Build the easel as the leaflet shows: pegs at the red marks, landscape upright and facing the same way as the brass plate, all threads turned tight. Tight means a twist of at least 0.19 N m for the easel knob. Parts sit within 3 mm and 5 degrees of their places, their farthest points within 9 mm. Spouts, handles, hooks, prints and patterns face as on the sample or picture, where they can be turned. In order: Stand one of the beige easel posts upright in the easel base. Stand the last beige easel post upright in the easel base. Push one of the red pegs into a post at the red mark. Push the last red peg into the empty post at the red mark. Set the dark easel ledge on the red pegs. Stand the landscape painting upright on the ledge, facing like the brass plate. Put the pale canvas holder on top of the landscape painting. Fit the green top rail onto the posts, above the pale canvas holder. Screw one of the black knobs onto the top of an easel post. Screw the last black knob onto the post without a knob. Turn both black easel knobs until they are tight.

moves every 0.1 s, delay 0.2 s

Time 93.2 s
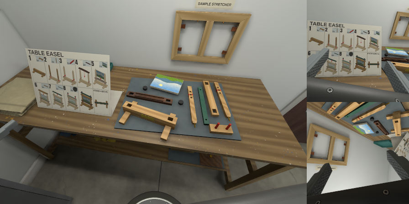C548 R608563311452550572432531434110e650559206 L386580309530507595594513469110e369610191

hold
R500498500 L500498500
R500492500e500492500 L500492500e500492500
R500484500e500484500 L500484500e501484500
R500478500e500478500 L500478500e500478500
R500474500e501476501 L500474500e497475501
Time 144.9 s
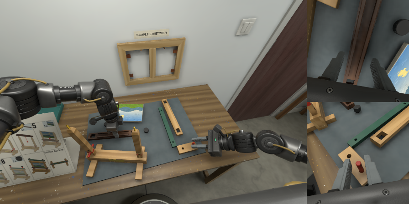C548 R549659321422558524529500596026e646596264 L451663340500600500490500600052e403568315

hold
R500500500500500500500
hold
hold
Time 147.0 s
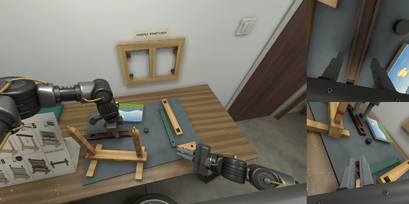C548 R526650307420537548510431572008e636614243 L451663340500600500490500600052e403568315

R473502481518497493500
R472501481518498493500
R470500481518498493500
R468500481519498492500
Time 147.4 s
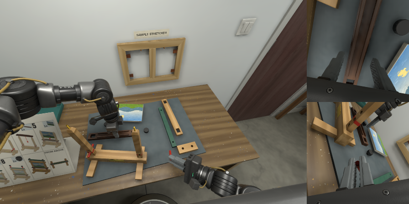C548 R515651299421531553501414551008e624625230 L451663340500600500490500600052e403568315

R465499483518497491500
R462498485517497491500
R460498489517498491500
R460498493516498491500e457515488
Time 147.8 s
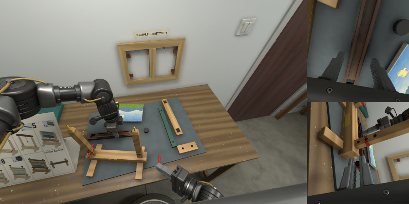C548 R501651291423525558488404526008e607633218 L451663340500600500490500600052e403568315

R464498497513498492500
R473499500510498494500
R485500500
R495499500502500499500
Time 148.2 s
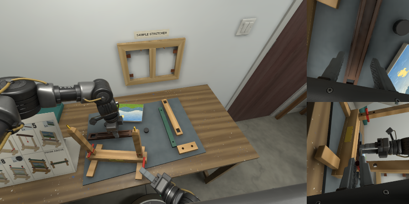C548 R485650289424522561476403505008e591638214 L451663340500600500490500600052e403568315

hold
hold
R501500503499499500500
R501500505
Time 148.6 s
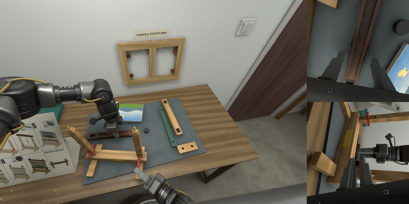C548 R482650289424521562474403501008e590638214 L451663340500600500490500600052e403568315

R500500504499500499500
hold
R500499502500500500500
R500499503
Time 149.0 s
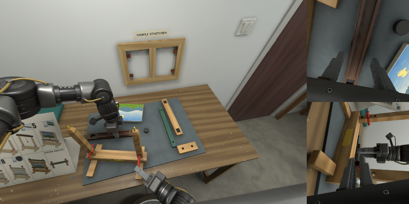C548 R482650290424523561473404502008e590639215 L451663340500600500490500600052e403568315

R501500505
R501501506
R501500509
R501500511
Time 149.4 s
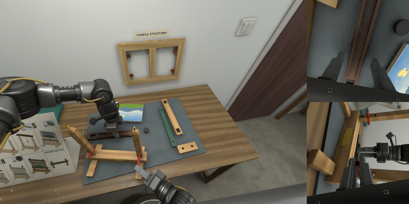C548 R483650292424522561474404502008e590639217 L451663340500600500490500600052e403568315

R501500513
R501500513
R501500513
R500500512
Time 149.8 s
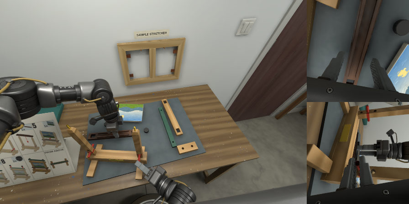C548 R483650297424522561474404502008e590641222 L451663340500600500490500600052e403568315

R500500508
R500500503
hold
hold
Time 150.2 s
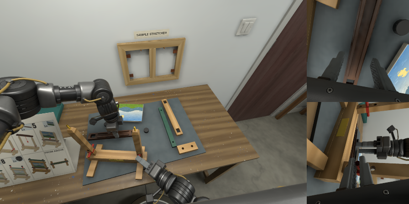C548 R483650301424522561474404502008e590642225 L451663340500600500490500600052e403568315

R500500500500500500518 L500508500
L499517499
L499520499
L499518499
L500511499
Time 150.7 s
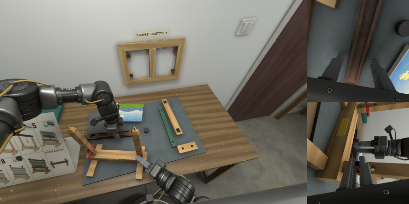C548 R483650301424522561474404502018e590642225 L451668340500600500490500600052e404572314

hold
hold
L500500500500500500476
hold
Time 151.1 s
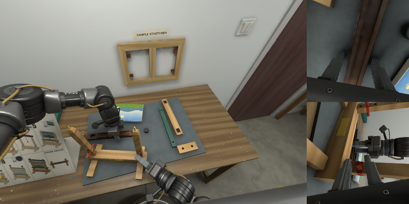C548 R483650301424522561474404502026e590642225 L451671340500600500490500600052e404574314

hold
hold
hold
hold
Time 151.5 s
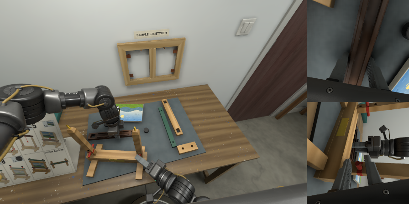C548 R483650301424522561474404502026e590642225 L451671340500600500490500600036e404574314

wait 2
R502499489 L500488499
R505498479499499500500 L501475499
R511497479497496501500 L504462497502502498500
R516496487495492503500 L507455494503505497500e487470500
R520496502494488504500 L509450493504506497500e489459501
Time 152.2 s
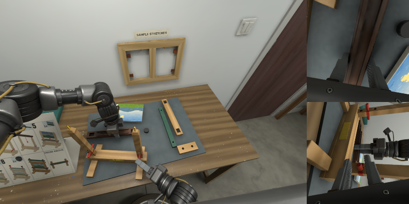C548 R485650295423523559474404503026e592640222 L451665339500600500491500600036e403571314

R522497515493486504510 L511448492503505498500e495454502
R521498528493484502500 L511447491502505499500e499450501
R517500537493484499500 L510446489501504499500e503449499
R508503544495487495500 L510447488500503499500e506447497
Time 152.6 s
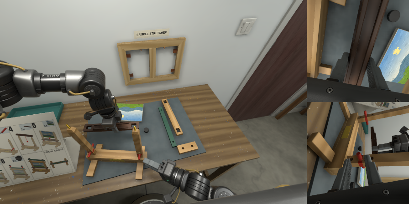C548 R494648299411524540478403508027e612634244 L456640336505600506499494600036e399550314

R499506547497489492500 L510448486499503500500e508446494
R489508545500492490500 L510447486499503501500e508451492
R484510541502494489500 L509447484499502501500e507454489
R483509531502496490500 L509449481498501501500e509451486
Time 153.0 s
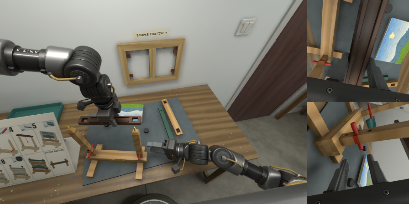C548 R494651319409534524467406508036e613628273 L460618330505600506504493600036e401528312

R486507522502498492500 L508452476497501502500e510452484
R492505511 L506458467497501503500e507460484
L504467461497500503500e504471485
L502480464497500502500e503481489
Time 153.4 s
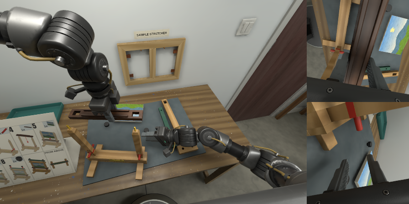C548 R488654329412543522457410504036e605628285 L463598320503600504505496600036e404509306

L501491471497499502500
L500497484
R500500501 L500499495
hold
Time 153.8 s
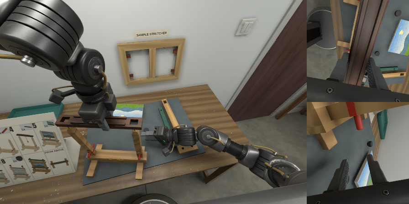C548 R488654329413543522456410504036e605628285 L464592308500600501504499600036e405503303

hold
hold
hold
L500511499499500500500
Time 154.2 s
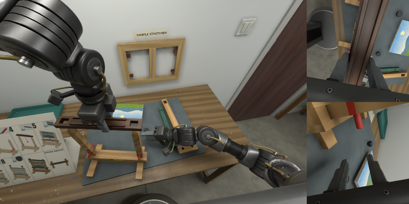C548 R489654329413543522456410504036e605628285 L464592308500600500504500600036e405503303

L500522499
L500522499
L500517499
L500514499
